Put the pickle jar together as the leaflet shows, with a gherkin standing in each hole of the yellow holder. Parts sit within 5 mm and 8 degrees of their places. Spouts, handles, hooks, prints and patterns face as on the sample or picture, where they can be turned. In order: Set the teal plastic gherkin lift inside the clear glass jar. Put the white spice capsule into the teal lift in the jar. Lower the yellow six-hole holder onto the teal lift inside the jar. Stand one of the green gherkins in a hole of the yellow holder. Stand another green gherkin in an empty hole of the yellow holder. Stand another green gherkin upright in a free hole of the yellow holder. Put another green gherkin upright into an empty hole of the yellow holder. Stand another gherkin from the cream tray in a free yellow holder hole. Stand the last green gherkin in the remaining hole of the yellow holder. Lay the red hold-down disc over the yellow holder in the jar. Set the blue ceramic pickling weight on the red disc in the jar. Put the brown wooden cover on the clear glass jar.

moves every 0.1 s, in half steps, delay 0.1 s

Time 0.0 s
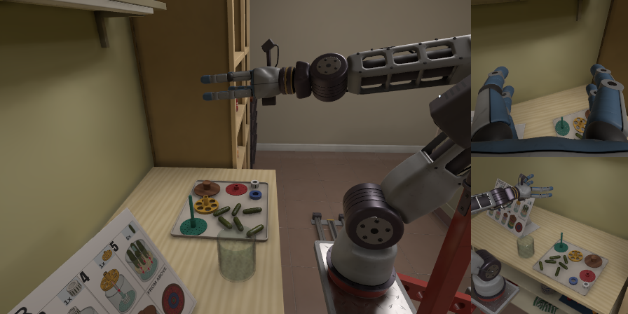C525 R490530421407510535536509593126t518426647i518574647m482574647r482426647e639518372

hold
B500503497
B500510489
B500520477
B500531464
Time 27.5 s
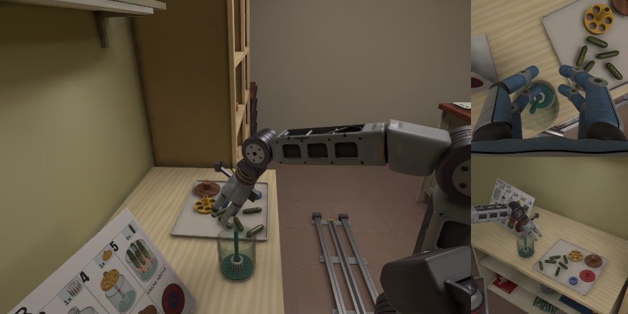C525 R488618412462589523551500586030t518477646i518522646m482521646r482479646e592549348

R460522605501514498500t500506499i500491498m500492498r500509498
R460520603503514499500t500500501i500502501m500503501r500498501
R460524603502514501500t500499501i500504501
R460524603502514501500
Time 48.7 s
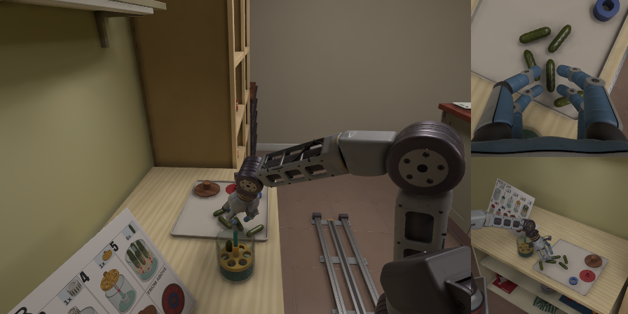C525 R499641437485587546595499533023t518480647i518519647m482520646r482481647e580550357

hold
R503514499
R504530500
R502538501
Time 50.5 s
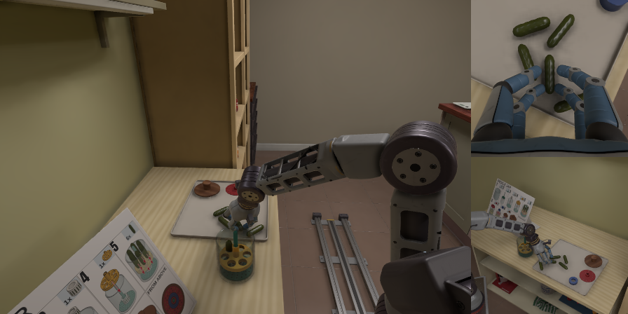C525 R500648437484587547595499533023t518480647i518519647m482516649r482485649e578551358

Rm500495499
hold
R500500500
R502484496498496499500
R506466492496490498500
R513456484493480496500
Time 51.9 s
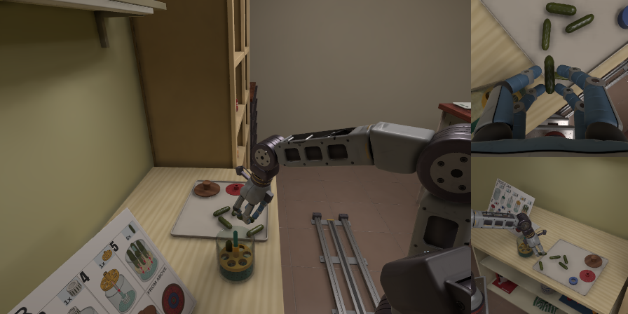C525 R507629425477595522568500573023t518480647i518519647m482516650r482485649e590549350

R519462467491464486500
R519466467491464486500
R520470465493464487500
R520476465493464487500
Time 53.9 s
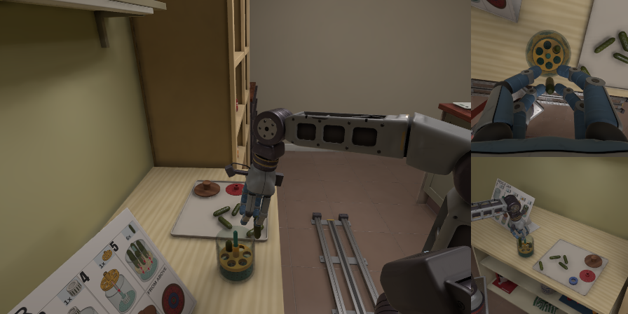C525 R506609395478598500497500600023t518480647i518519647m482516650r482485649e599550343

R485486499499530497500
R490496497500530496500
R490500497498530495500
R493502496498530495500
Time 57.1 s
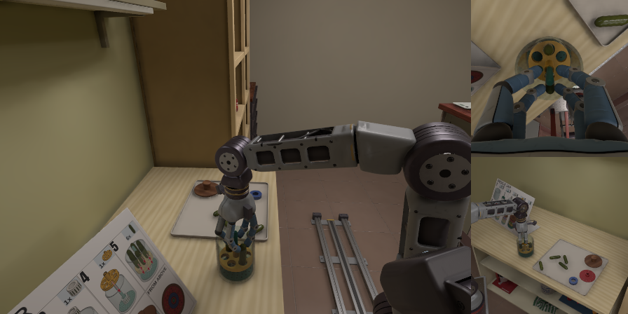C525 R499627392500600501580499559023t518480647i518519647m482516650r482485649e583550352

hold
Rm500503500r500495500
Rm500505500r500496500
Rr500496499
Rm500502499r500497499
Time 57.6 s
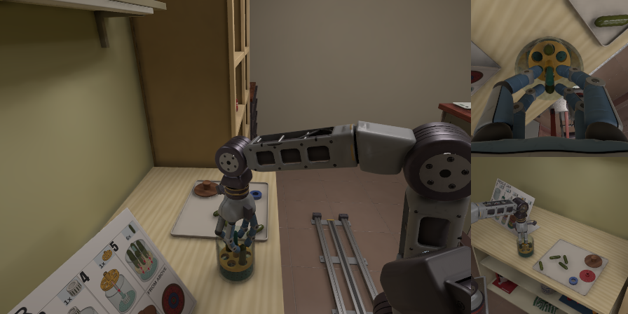C525 R498627392500600501580499559023t518480647i518519647m482518650r482483649e583550352

Rm500501499r500498499
Rm500501499r500499499
Rm500501499r500500499
hold
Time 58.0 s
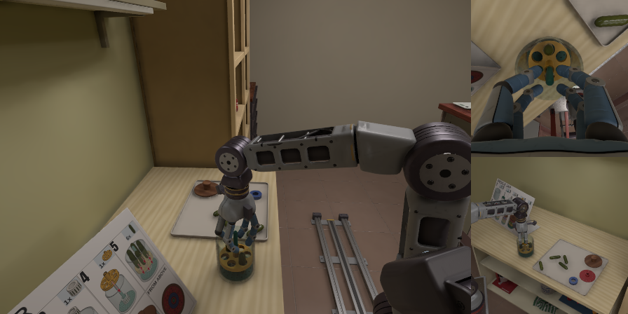C525 R498627392500600501580499559023t518480647i518519647m482520648r482481647e583550352

Rm500500499
Rm500499499
Rm500499499
hold
R500498500
R500480500
R500460504
R498446521506500505500
R493444544514498512500
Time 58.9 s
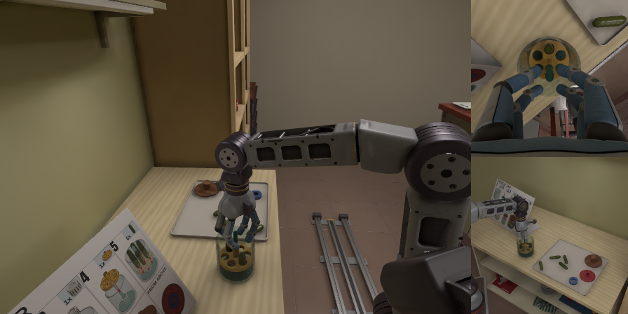C525 R498623392500600501580499559023t518480647i518519647m482519647r482481647e584550352

R489454564523498516500
R487474579527498518500
R485496587528498521500
R485516591528498521500
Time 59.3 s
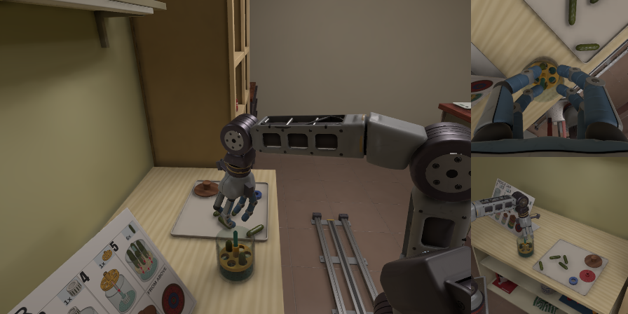C525 R496614404490599514580499560023t518480647i518519647m482519647r482481647e586550351

R485538587524498519500
R486556580521498515500
R488570572516498513500
R489576566515498510500
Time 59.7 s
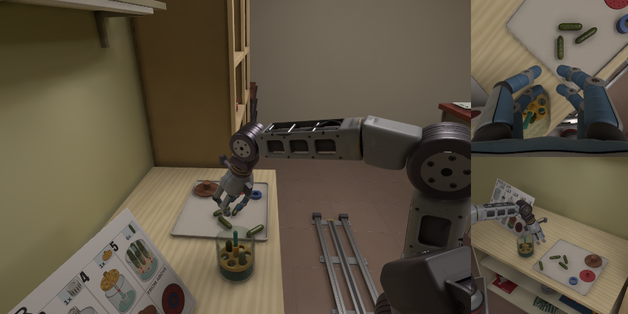C525 R493620423477593529579500561023t518480647i518519647m482519647r482481647e585550353

R489578562513500509500
R490572555512500508500
R493558544508500506500
R495538531506500505500
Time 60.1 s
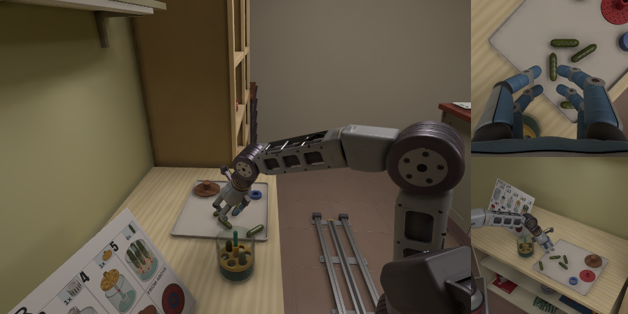C525 R490635436471588537578499562023t518480647i518519647m482519647r482481647e580550357

R496520516
hold
hold
hold
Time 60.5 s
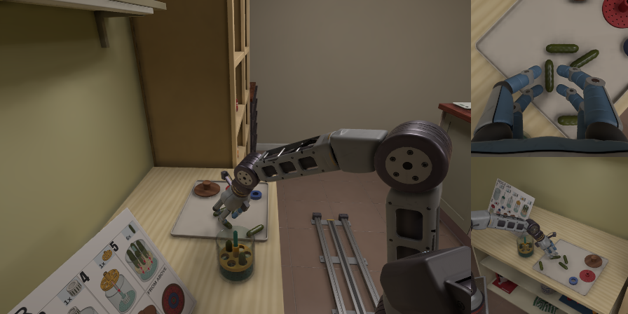C525 R489641440469587540579500562023t518480647i518519647m482519647r482481647e577551360

R501516498
R501530498
R500538500
R500534500
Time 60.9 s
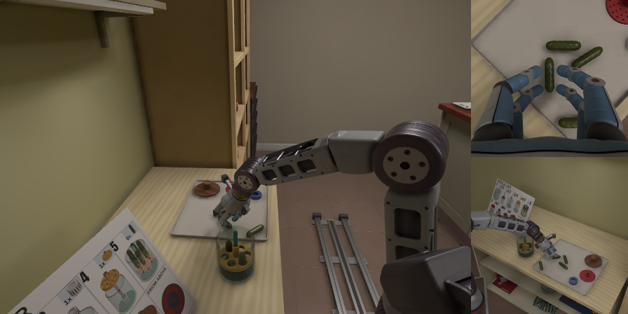C525 R489645440469587540578500562023t518480647i518519647m482519647r482481647e576551361

R500522500
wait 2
Rm500496501r500505500
Rr500504501
Rr500504501
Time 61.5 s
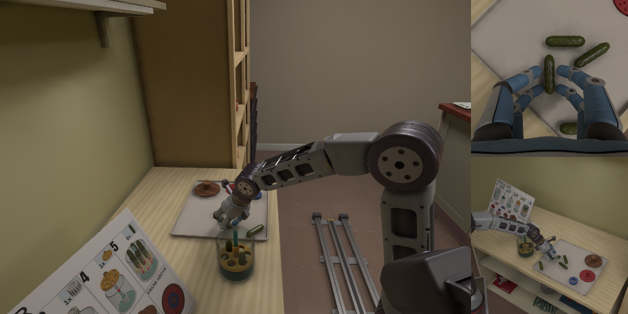C525 R489648440469587540579500562023t518480647i518519647m482519647r482481647e575551362

Rm500495500r500505500
Rm500494499r500505499
Rm500494499r500506499
Rm500494499
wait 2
R505484496500494500500
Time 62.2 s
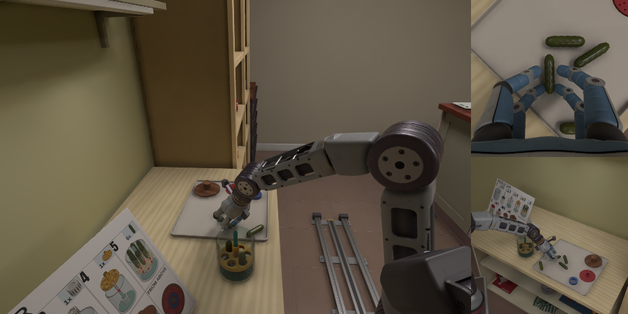C525 R490648440469587540579500562023t518480647i518519647m482515649r482485649e575551362

R509466491497488496500
R520460483494480495500
R526468475491472491500
R532470469490466488500
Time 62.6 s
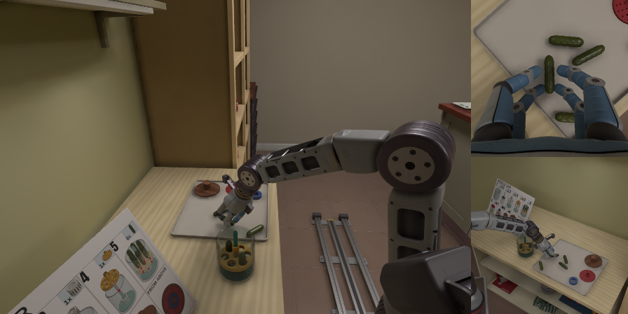C525 R492642437468588534572499570023t518480647i518519647m482515649r482485649e578551359

R530472468490462488500
R531472466490462488500
R531472466491464486500
R531472466492464485500
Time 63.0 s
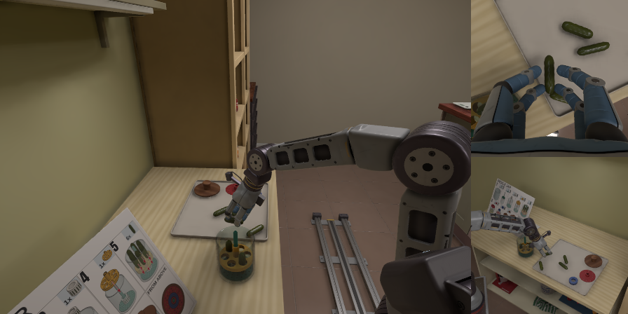C525 R498636430468593519551500586023t518480647i518519647m482515649r482485649e584550356

R531472466492464485500
R532472465495464484500
R532472465495464484500
R532472465497462485500
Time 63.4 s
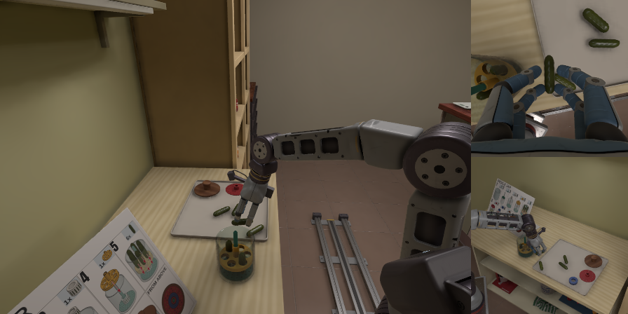C525 R505631422475596508528499596023t518480647i518519647m482515649r482485649e587550353

R532476465497462485500
R533480463499464484500
R533484463499464484500
R533490463500464482500
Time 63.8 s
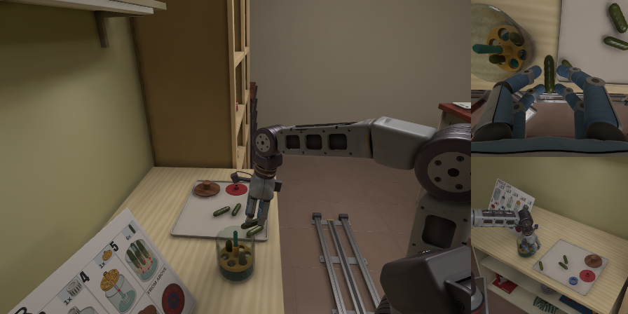C525 R512626414484599501501499600023t518480647i518519647m482515649r482485649e590549350

R533500463500464482500
R534524459502464483500
R530542459502466487500
R505518464501476494500
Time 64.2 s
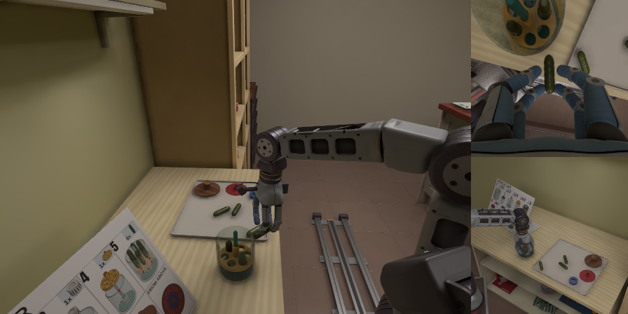C525 R519628406496600500476499597023t518480647i518519647m482515649r482485649e593549347

R481478472499486502500
R473458482495494513500
R478462491492498525500
R482464495489500530500
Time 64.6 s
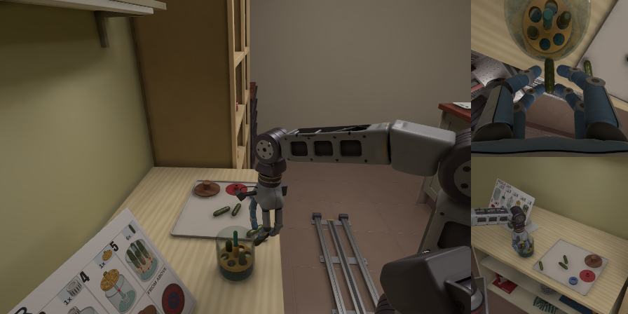C525 R516624401489599497467499594023t518480647i518519647m482515649r482485649e596550345

R485466494489500530500
R485466494489500530500
R483466494490500529500
R475454492492500525500
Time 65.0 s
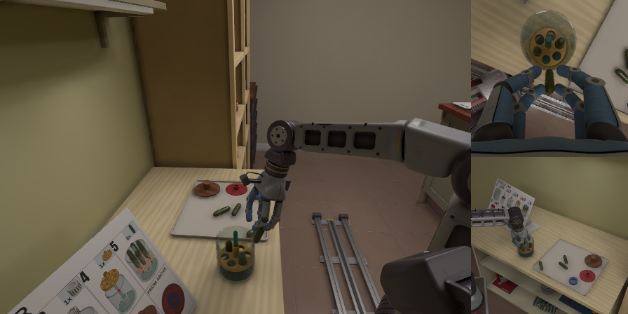C525 R512617400470595490467499594023t518480647i518519647m482515649r482485649e599550342

R465444489494500517500
R460442486498504504500
R463452485502506492500
R471468490505510482500
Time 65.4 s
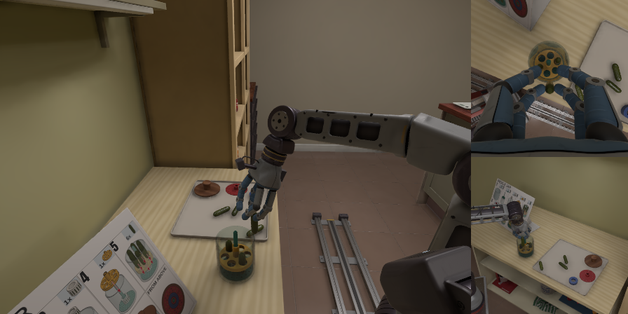C525 R505607397463592488469499595023t518480647i518519647m482515649r482485649e599550341

R482482495506512479500
R489492499506512480500
R494494499504510484500
R496498500
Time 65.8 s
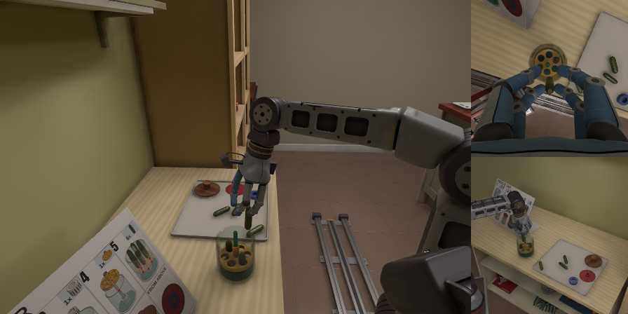C525 R502603397475597494476499597023t518480647i518519647m482515649r482485649e595550346

hold
hold
hold
R478496495500504500500
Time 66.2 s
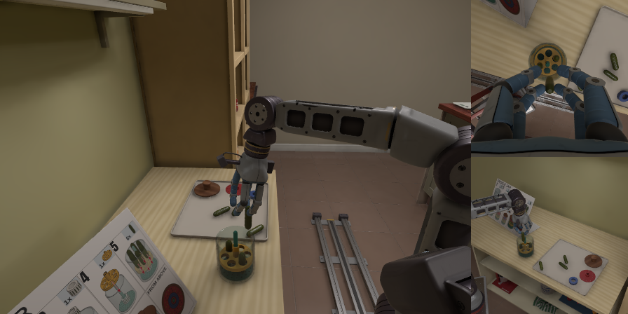C525 R502603397478597495477500597023t518480647i518519647m482515649r482485649e594550347

R456492489500508500500
R440496485500512500500
R440502485500512500500
R444518487500512500500
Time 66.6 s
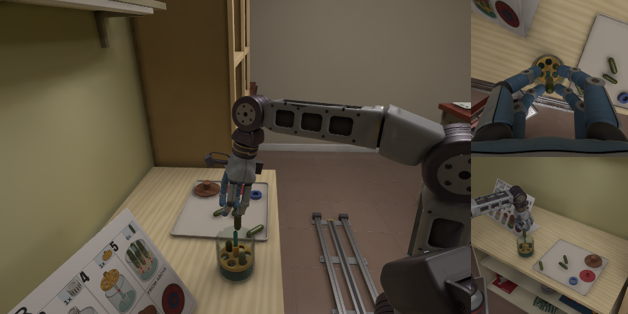C525 R493602395478597497483500599023t518480647i518519647m482515649r482485649e590549350

R456536489500508500500
R474560493
R490576497499502502500
R498580499
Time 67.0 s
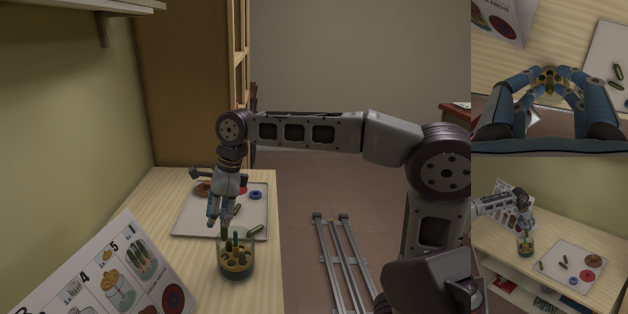C525 R485613393478597498488500599023t518480647i518519647m482515649r482485649e584550352

R500574500
R500560500
R500542500
R500522500
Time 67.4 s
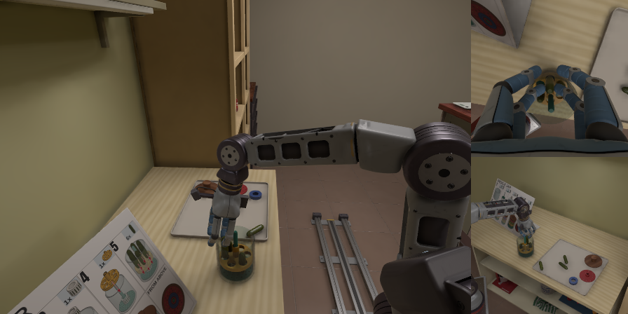C525 R485625393477597497488500599023t518480647i518519647m482515649r482485649e584550353

hold
hold
hold
Rm500503500r500495500
Rm500505500r500496500
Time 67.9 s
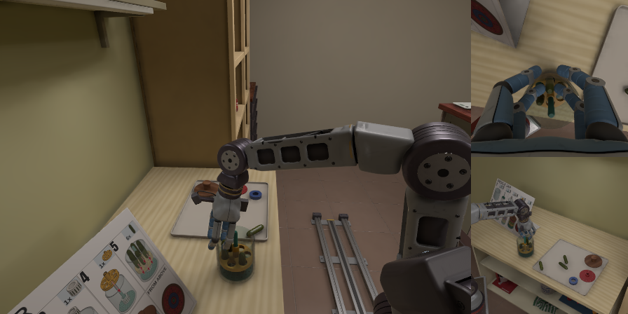C525 R485627393477597498488500599023t518480647i518519647m482515649r482485649e583550353

Rr500496499
Rm500503499
Rm500501499r500499499
hold
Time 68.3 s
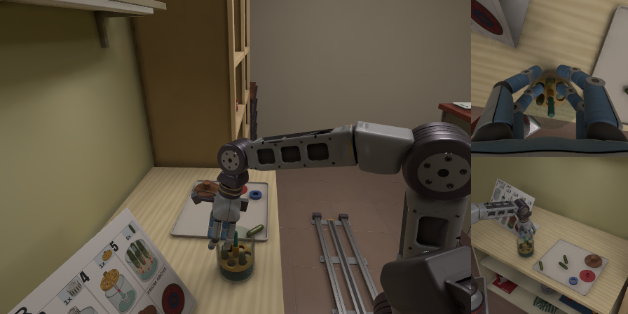C525 R485627393477597498488500599023t518480647i518519647m482519649r482481648e583550353

Rm500500499r500500499
Rm500500499
hold
hold
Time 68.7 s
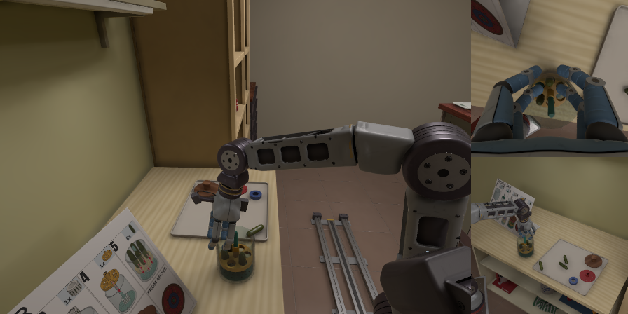C525 R485627393477597498488500599023t518480647i518519647m482519647r482481647e583550353

hold
hold
hold
R500478500
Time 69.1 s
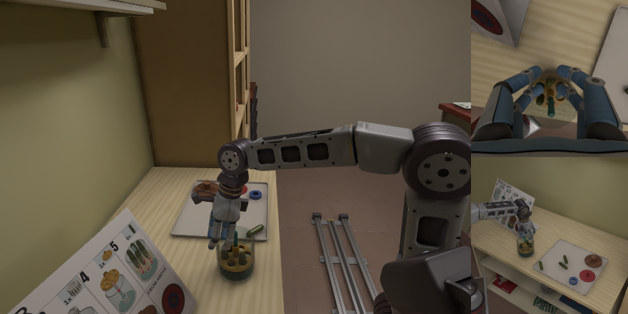C525 R485627393477597498488500599023t518480647i518519647m482519647r482481647e583550353

R501458503500498500500
R505448521501490503500
R508456542500480504500
R512474560498470508500
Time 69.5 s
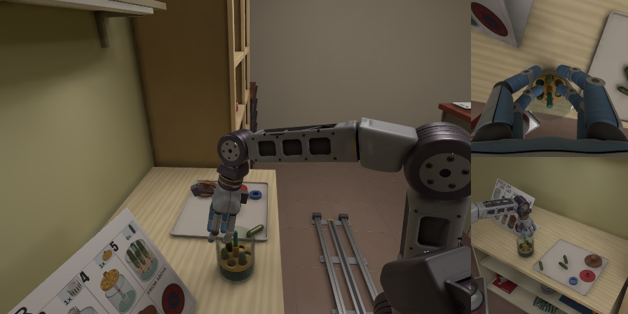C525 R485620394477597497486500599023t518480647i518519647m482519647r482481647e584550353

R513496567498466508500
R513508572497464510500
R513508572497464510500
R514508573495464509500
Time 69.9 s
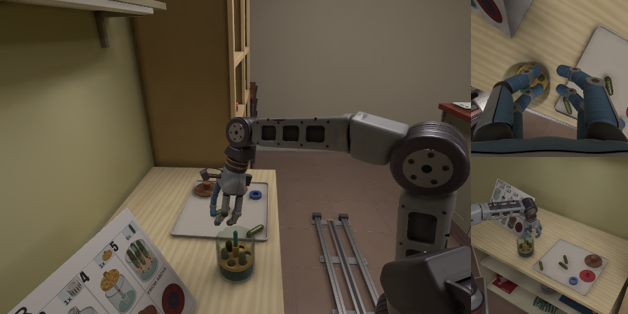C525 R488617407472596489464500593023t518480647i518519647m482519647r482481647e581550357

R514508573496464507500
R514510574496464507500
R514510574495464509500
R514514574494464508500
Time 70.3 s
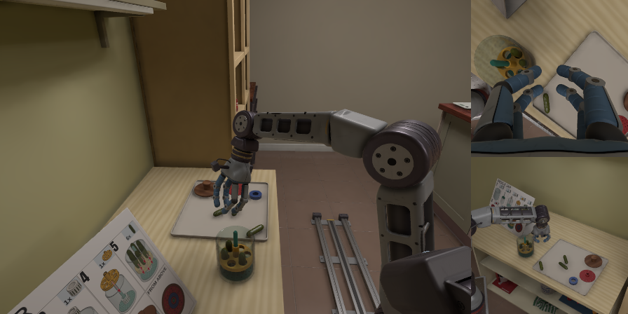C525 R491619421470593479441500581023t518480647i518519647m482519647r482481647e574552366

R513520579493462505500
R515528584493462505500
R515538589493464505500
R515546589493466505500
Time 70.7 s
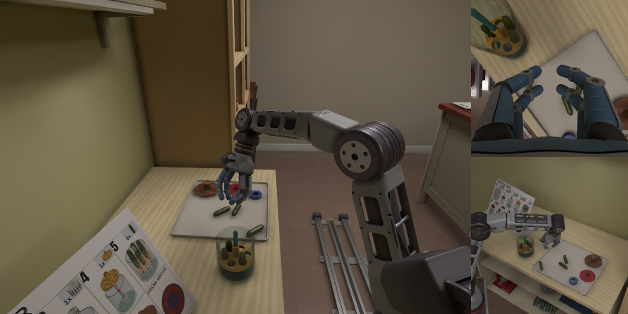C525 R493622437473590466422500563023t518480647i518519647m482519647r482481647e566558382

R514556590493470505500
R514560586494474504500
R513560576495476502500
R508548558496482503500
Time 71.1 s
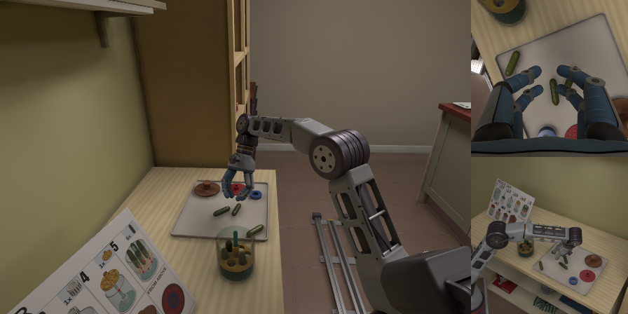C525 R497633455478587456410500544023t518480647i518519647m482519647r482481647e559569402

R508536542497488501500
R504516522
R501508507500498500500
hold
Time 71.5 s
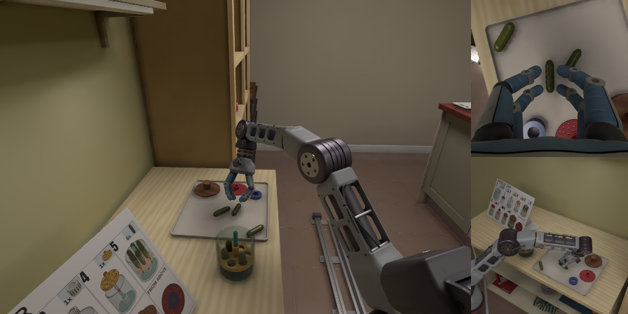C525 R498641465482586452406500535023t518480647i518519647m482519647r482481647e556578412

R498500499
R498500499
R498514499
R500528500
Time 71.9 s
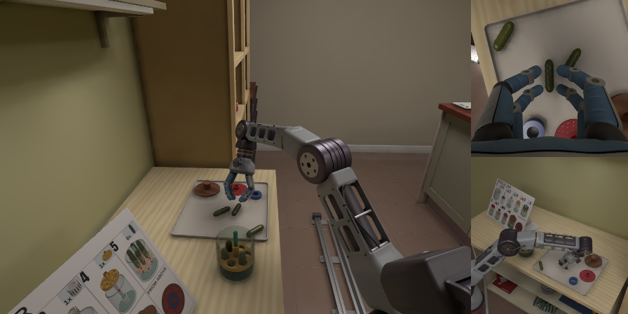C525 R498641465481586452406499535023t518480647i518519647m482519647r482481647e556578412

R500534500
R500530500
R500520500
hold
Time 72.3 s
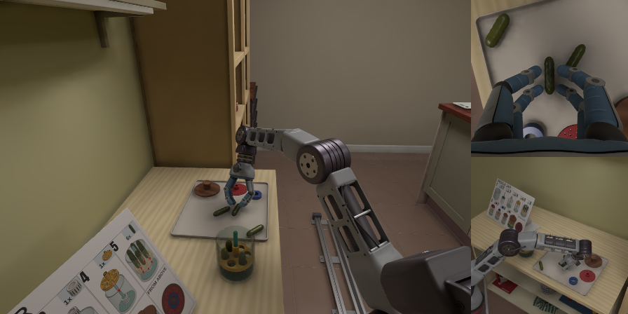C525 R498647464481586452406499535023t518480647i518519647m482519647r482481647e555579413

hold
hold
Rm500496501r500504501
hold
hold
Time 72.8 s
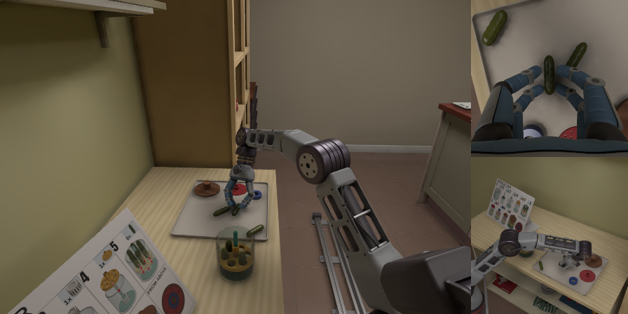C525 R498648464481586452406499535023t518480647i518519647m482518648r482482647e555579413

Rm500494500r500505500
Rm500494499r500505500
Rm500494499r500506500
Rr500507499
hold
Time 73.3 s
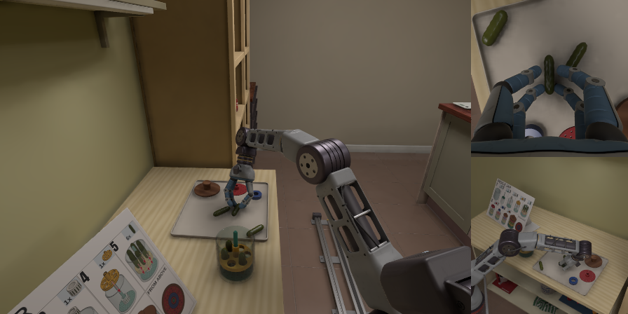C525 R498647464481586452406499535023t518480647i518519647m482516649r482485649e555579413

Rm500494498r500506498
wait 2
R501484489503498499500
R502468474508496497500
R502460443519494494500
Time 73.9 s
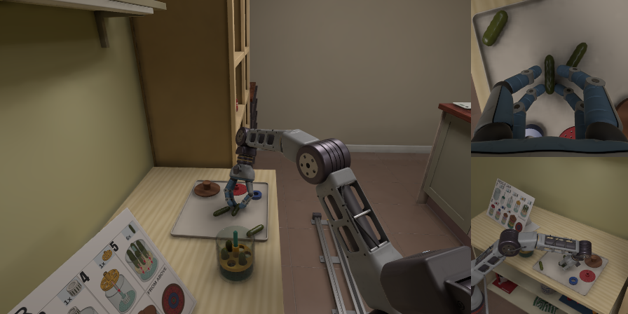C525 R498647464482586453406500535023t518480647i518519647m482516649r482485649e556578412

R504470414528490490500
R505470395533488488500
R506474393535488489500
R506474391536488491500
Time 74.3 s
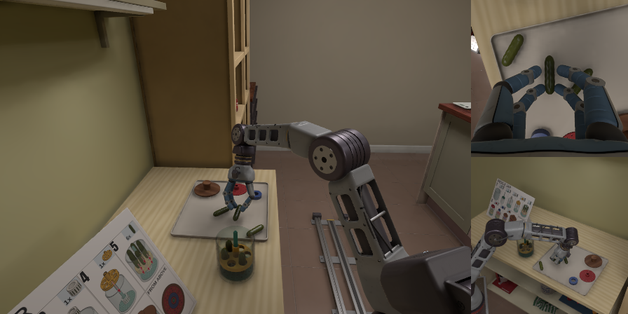C525 R499640449490594467404500529023t518480647i518519647m482516649r482485649e560564393

R508474392536488491500
R506470395531490491500
R504464405526492493500
R499454423511494497500
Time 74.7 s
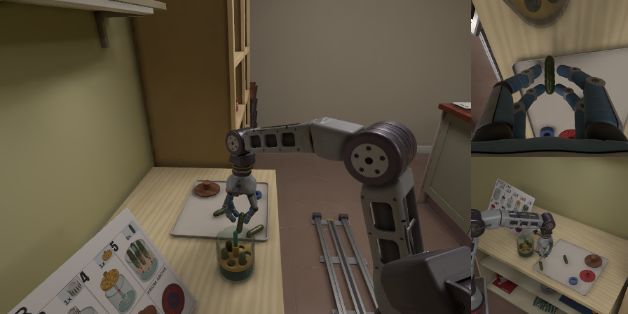C525 R501635427498600491402499521023t518480647i518519647m482516649r482485649e570554369

R494444445495498502500
R493450465480500503500
R496460478473500504500
R497468485470500505500
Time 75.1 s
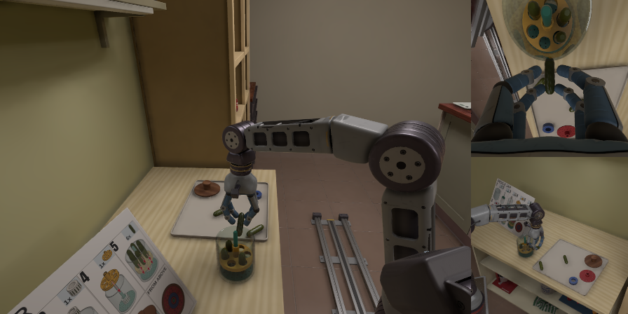C525 R500625415498600492402499519023t518480647i518519647m482516649r482485649e575551361

R497468485468500506500
R497466485468500506500
R497464483470500507500
R495454470478500504500
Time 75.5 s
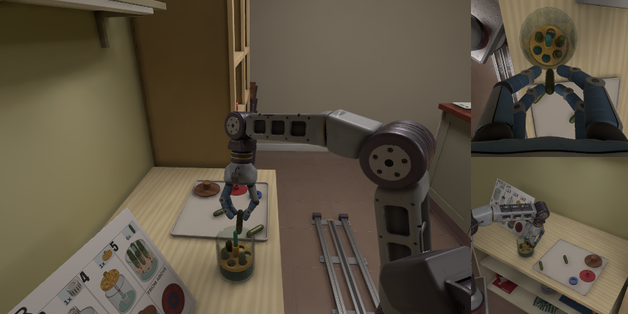C525 R500617411493595468402500519023t518480647i518519647m482515649r482485649e573553366

R493444461486500502500
R492444458498502499500
R491454464510506498500
R493470474517510497500
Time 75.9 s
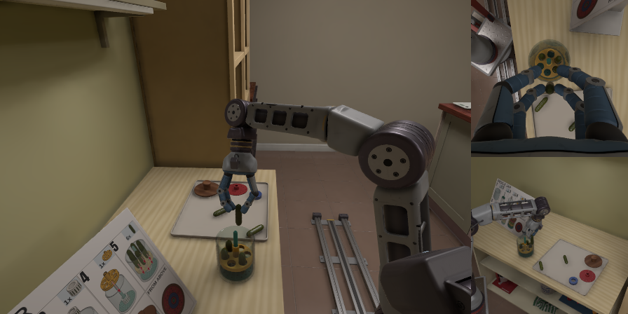C525 R498607404492592461402500520023t518480647i518519647m482515649r482485649e573552365

R495484484522512496500
R496494491521512495500
R497494492515508497500
R499498497508504497500
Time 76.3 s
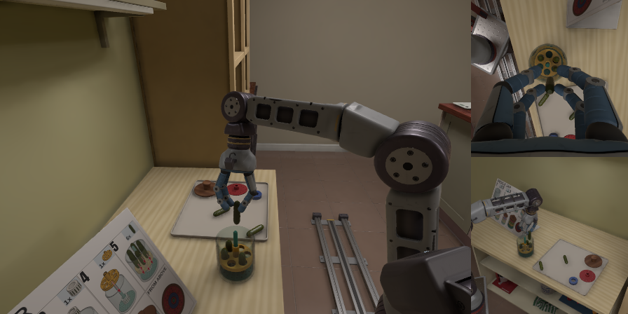C525 R497603400493597475404500527023t518480647i518519647m482515649r482485649e577551359

R501498498503502499500
R500500500
hold
R499500497
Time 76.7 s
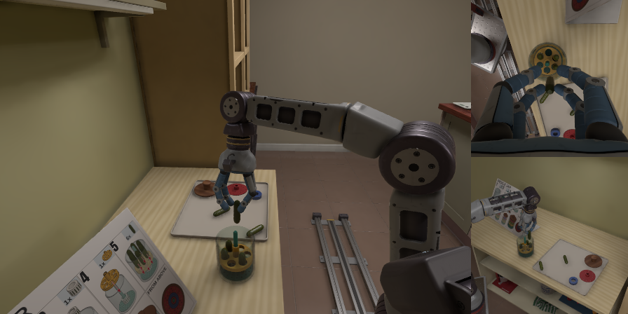C525 R497603400493597478404499529023t518480647i518519647m482515649r482485649e578551358

R495496479500504500500
R488494458503508499500
R484494443503512499500
R483502437503512499500
